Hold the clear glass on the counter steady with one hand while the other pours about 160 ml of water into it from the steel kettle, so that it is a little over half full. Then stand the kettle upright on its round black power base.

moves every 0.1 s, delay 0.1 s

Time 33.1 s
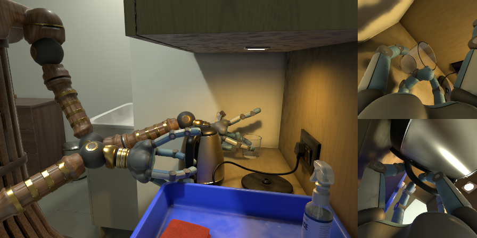C513 R509570412599511495510402484145t500445679i516501678m500609679r479500679e357584354 L574583490592534482535406502105t500650653i544500681m500526613r458500681e408583496

Rt500512497
Rt500513496
Rt500513496
hold
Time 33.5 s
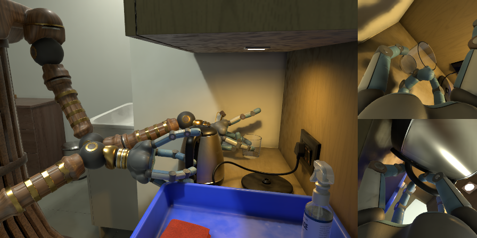C513 R509571412599511495510402485143t500448679i515503678m500609679r480500679e357584354 L574583490592534482535406502105t500650653i544500681m500526613r458500681e408583495

hold
hold
R498490501502499499500
R498481500e506496495
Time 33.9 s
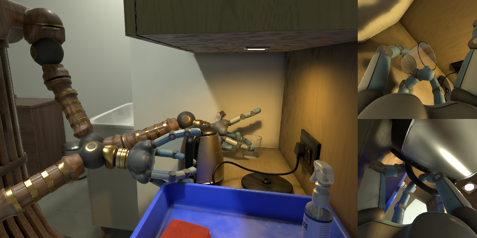C513 R508570412599511495510402485142t500448679i515503678m500609679r480500679e357584354 L574583490592534482535406501105t500650653i544500681m500526613r458500681e408583495

R499475500501500499500e512493493
R499472500499501500500t500499500
R498469500498500501500t500499501
R498469500499500500500
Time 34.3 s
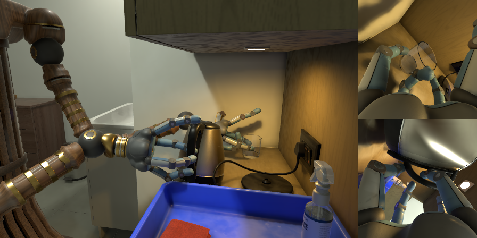C513 R508560412599512495512401488146t500444679i524498682m500609679r480500679e362580350 L574583490592534482535406502105t500650653i544500681m500526613r458500681e408583496

R498469499500500499500t500508500
R498470499t500514498e514490493
R498470498t500519496
R497470499503500499500
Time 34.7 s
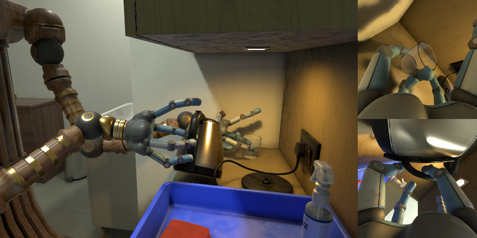C513 R508549411599514495513401492144t500446680i537493686m500609679r480500679e369575345 L574583490592534482535406501105t500650653i544500681m500526613r458500681e408583495

R497470499
R498470500503500498500
R499473499e513491497
R498477500503501498500e512491497
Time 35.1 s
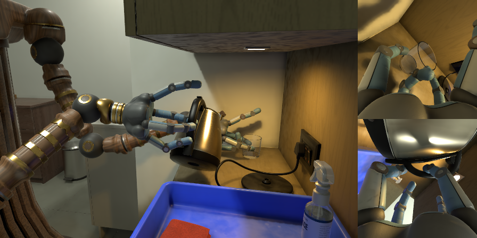C513 R508537410599515495514401493138t500452679i540494687m500609679r480500679e376570342 L574583490592534482535406501105t500650653i544500681m500526613r458500681e408583495

R498485500e505497501
Re499503504
hold
hold
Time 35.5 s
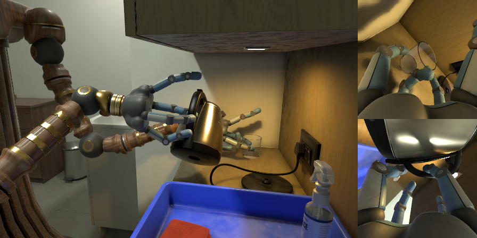C513 R508533410599515494514401494138t500453678i540494687m500609679r480500679e380566341 L574583490592534482535406501105t500650653i544500681m500526613r458500681e408583496

hold
hold
hold
hold
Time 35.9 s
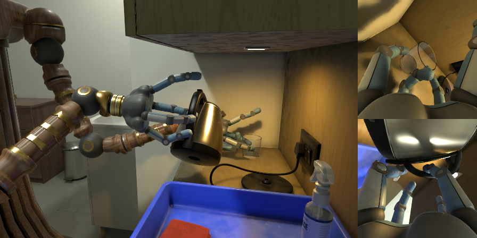C513 R508533410599515494514401494137t500453678i540494687m500609679r480500679e379566341 L574583490592534482535406501105t500650653i544500681m500526613r458500681e408583496

hold
hold
hold
hold
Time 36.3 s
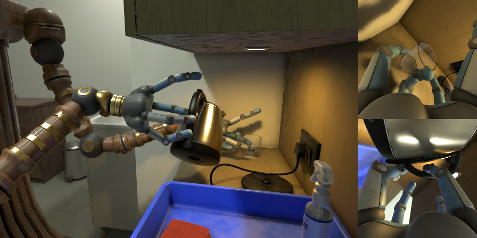C513 R508533410599515494514401494137t500453678i540494687m500609679r480500679e379566341 L574583490592534482535406501105t500650653i544500681m500526613r458500681e408583496

hold
hold
hold
hold
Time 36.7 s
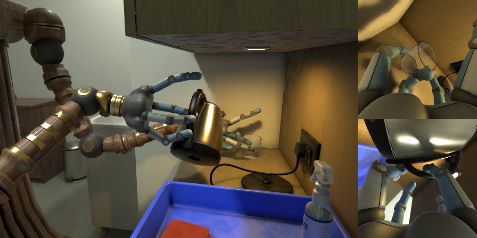C513 R508533410599515494514401494137t500453678i540494687m500609679r480500679e379566341 L574583490592534482535406501105t500650653i544500681m500526613r458500681e408583496

hold
hold
hold
hold
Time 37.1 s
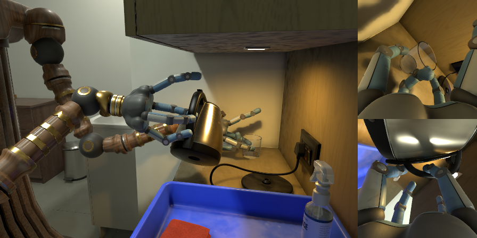C513 R508533410599515494514401494137t500453678i540494687m500609679r480500679e379566341 L574583490592534482535406501105t500650653i544500681m500526613r458500681e408583496

hold
hold
hold
hold
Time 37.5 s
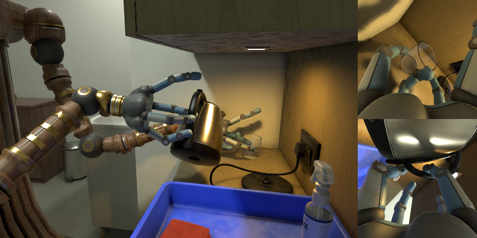C513 R508533410599515494514401494137t500453678i540494687m500609679r480500679e379566341 L574583490592534482535406501105t500650653i544500681m500526613r458500681e408583496

hold
hold
hold
hold
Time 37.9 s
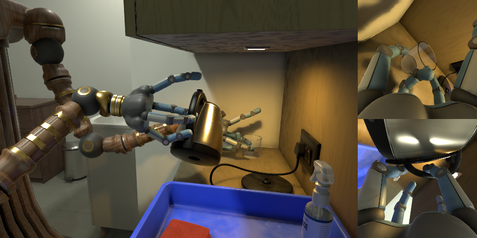C513 R508533410599515494514401494137t500453678i540494687m500609679r480500679e379566341 L574583490592534482535406501105t500650653i544500681m500526613r458500681e408583496

hold
hold
hold
hold
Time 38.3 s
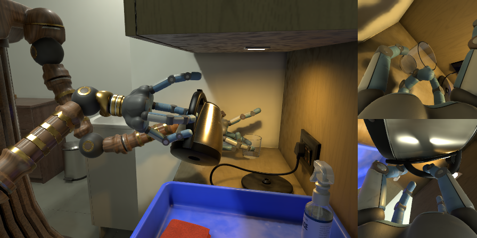C513 R508533410599515494514401494137t500453678i540494687m500609679r480500679e379566341 L574583490592534482535406501105t500650653i544500681m500526613r458500681e408583496

hold
hold
hold
hold
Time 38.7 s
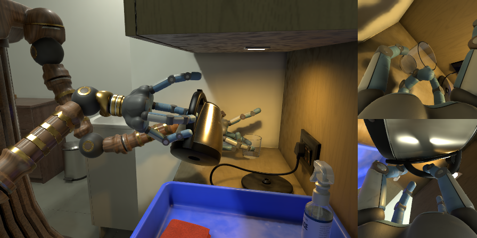C513 R508533410599515494514401494137t500453678i540494687m500609679r480500679e379566341 L574583490592534482535406501105t500650653i544500681m500526613r458500681e408583496

hold
hold
hold
hold
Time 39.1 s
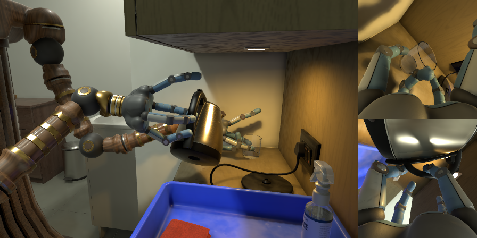C513 R508533410599515494514401494137t500453678i540494687m500609679r480500679e379566341 L574583490592534482535406501105t500650653i544500681m500526613r458500681e408583496

hold
hold
hold
hold
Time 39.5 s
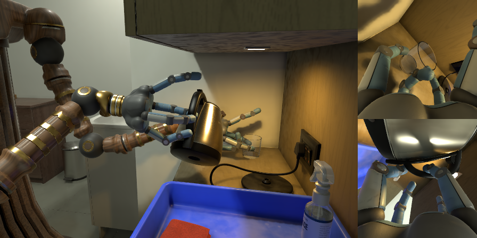C513 R508533410599515494514401494137t500453678i540494687m500609679r480500679e379566341 L574583490592534482535406501105t500650653i544500681m500526613r458500681e408583496

hold
hold
hold
hold
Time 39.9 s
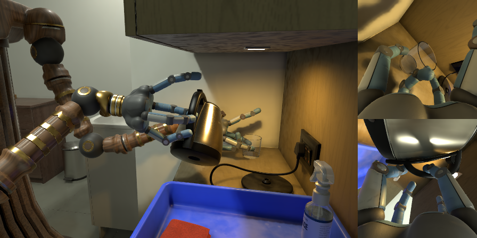C513 R508533410599515494514401494137t500453678i540494687m500609679r480500679e379566341 L574583490592534482535406501105t500650653i544500681m500526613r458500681e408583496

hold
hold
hold
hold
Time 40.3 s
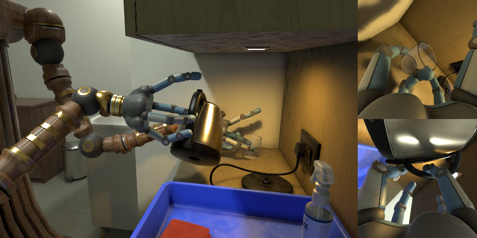C513 R508533410599515494514401494137t500453678i540494687m500609679r480500679e379566341 L574583490592534482535406501105t500650653i544500681m500526613r458500681e408583496

hold
hold
hold
hold
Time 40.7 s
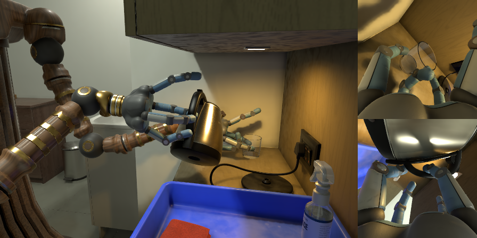C513 R508533410599515494514401494137t500453678i540494687m500609679r480500679e379566341 L574583490592534482535406501105t500650653i544500681m500526613r458500681e408583496

hold
hold
hold
hold
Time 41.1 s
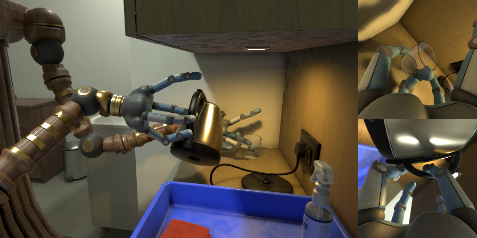C513 R508533410599515494514401494137t500453678i540494687m500609679r480500679e379566341 L574583490592534482535406501105t500650653i544500681m500526613r458500681e408583496

hold
hold
hold
hold
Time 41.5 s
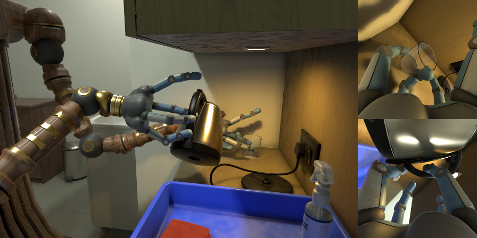C513 R508533410599515494514401494137t500453678i540494687m500609679r480500679e379566341 L574583490592534482535406501105t500650653i544500681m500526613r458500681e408583496

R505492504504499498500
R513488507504497498500
R520485510504496498500
R525483512504495498500
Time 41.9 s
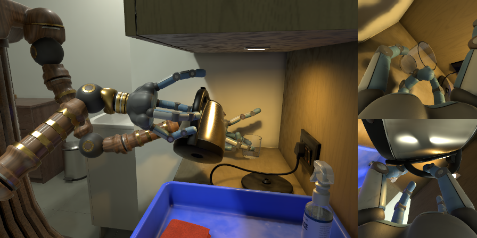C513 R512530412599514497514401494137t500453678i541493687m500609679r480500679e383564340 L574583490592534482535406501105t500650653i544500681m500526613r458500681e408583496

R529484512504495499500
R532487511504494499500e523482500
R534491508504493498500e519482498
R534495505504493498500
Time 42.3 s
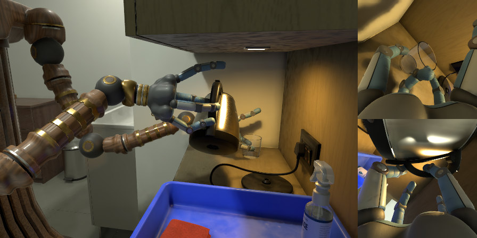C513 R526526417599515505515401495137t500453678i540493687m500609679r480500679e394556340 L574583490592534482535406502105t500650653i544500681m500526613r458500681e408583495

R534497504504493498500
R535498504504493499500
R535499504504494499500e518482502
R535500505504494499500e519481503
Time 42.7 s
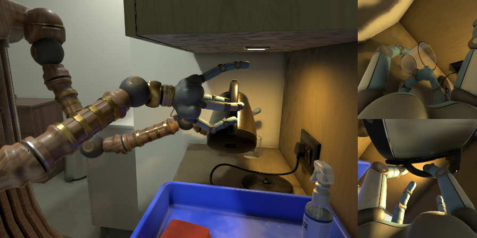C513 R541526419598515514515401496137t500453678i540493687m500609679r480500679e401548339 L574583490592534482535406501105t500650653i544500681m500526613r458500681e408583496

R534502507503493499500e518485507
R533504509503493499500
R532507510504494499500
R531509512504494500500
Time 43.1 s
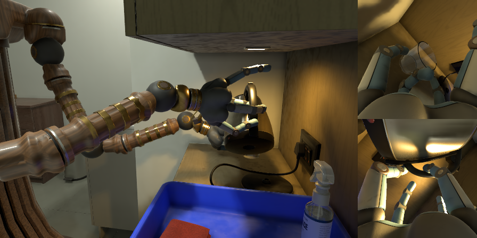C513 R559529422596514525515401499137t500453678i540493687m500609679r480500679e410539340 L574583490592534482535406501105t500650653i544500681m500526613r458500681e408583496

R530510513503494500500
R529509514503495500500
R525509516501495500500
R519507516498496500500
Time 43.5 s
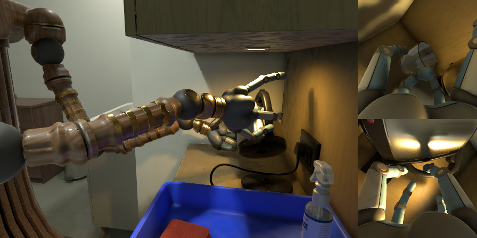C513 R571534427594515532515401500137t500453678i541493687m500609679r480500679e419533347 L574583490592534482535406501105t500650653i544500681m500526613r458500681e408583496

R509504512498498500500
R502501509500499500500
R499498504502499500500
hold
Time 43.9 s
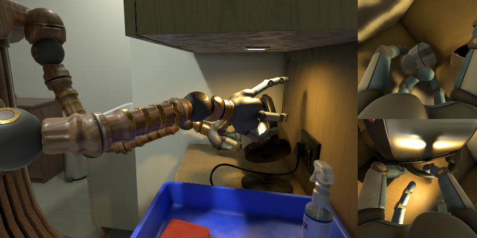C513 R578538433592517534515402509137t500453678i540493687m500609679r480500679e424528352 L574583490592534482535406502105t500650653i544500681m500526613r458500681e407583496

hold
hold
hold
hold
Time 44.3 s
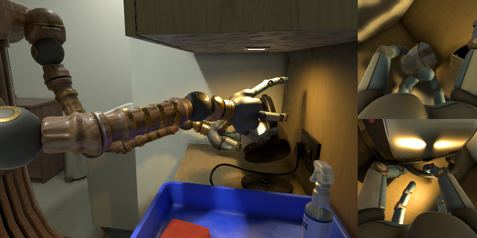C513 R578538433592517535515402509137t500453678i540494687m500609679r480500679e425527352 L574583490592534482535406502105t500650653i544500681m500526613r458500681e407583496

hold
hold
hold
hold
